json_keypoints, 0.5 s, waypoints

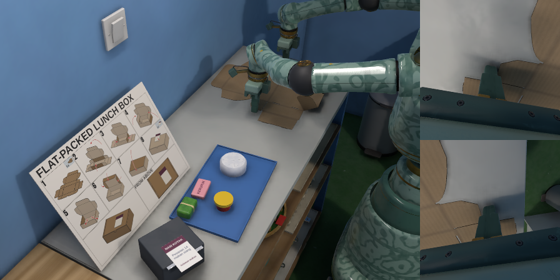R 614 -219 14, 0 -4 -100, 8 -100 4, 0. L 581 131 14, -2 6 -100, 10 -99 -6, 0. Base. Camera 60 1347 971, 38 -66 -64, -87 -50 0
{"right": {"points": [613.8, -213.6, 133.8, 613.2, -208.8, 13.4, 614.8, -228.7, 14.3]}, "left": {"points": [583.7, 124.0, 134.1, 582.5, 121.3, 13.7, 580.5, 141.2, 15.0]}, "base": [0.0, 0.0, 0.000]}

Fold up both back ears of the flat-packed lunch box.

{"right": {"points": [612.4, -208.3, 129.6, 612.2, -203.6, 9.3, 613.8, -223.5, 10.2]}, "left": {"points": [583.4, 119.4, 129.7, 582.5, 116.7, 9.3, 580.7, 136.6, 10.5]}, "base": [0.2, 0.1, 0.000]}
